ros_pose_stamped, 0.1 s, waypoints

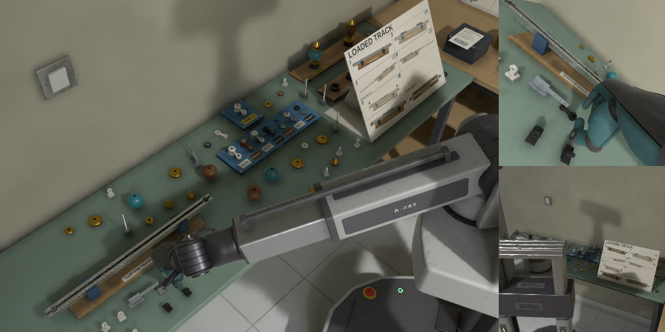R 667 311 31, -1 0 -100, 91 -41 0, 6, tips 18 30 104, 18 65 104, 7 36 86, -8 31 78, -18 32 70. Base. Camera 213 867 1203, 26 -61 -74, -92 -39 0
pose: {position: {x: 0.6669, y: 0.3114, z: 0.0305}, orientation: {x: -0.839, y: -0.543, z: 0.003, w: 0.001}}
gripper: {position: 0.0057}
thumb: {thumb_x: 0.0177, thumb_y: 0.0300, thumb_z: 0.1039}
index: {index_x: 0.0179, index_y: 0.0651, index_z: 0.1044}
middle: {middle_x: 0.0067, middle_y: 0.0363, middle_z: 0.0864}
ring: {ring_x: -0.0082, ring_y: 0.0313, ring_z: 0.0782}
little: {little_x: -0.0181, little_y: 0.0318, little_z: 0.0704}
base: {forward: 0.0000, left: 0.0000, turn_left: 0.000}

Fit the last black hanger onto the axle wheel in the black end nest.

pose: {position: {x: 0.6720, y: 0.3166, z: 0.0269}, orientation: {x: -0.839, y: -0.543, z: 0.003, w: 0.001}}
gripper: {position: 0.0058}
thumb: {thumb_x: 0.0176, thumb_y: 0.0299, thumb_z: 0.1039}
index: {index_x: 0.0180, index_y: 0.0647, index_z: 0.1044}
middle: {middle_x: 0.0066, middle_y: 0.0363, middle_z: 0.0865}
ring: {ring_x: -0.0082, ring_y: 0.0313, ring_z: 0.0772}
little: {little_x: -0.0178, little_y: 0.0320, little_z: 0.0710}
base: {forward: -0.0004, left: -0.0003, turn_left: 0.000}
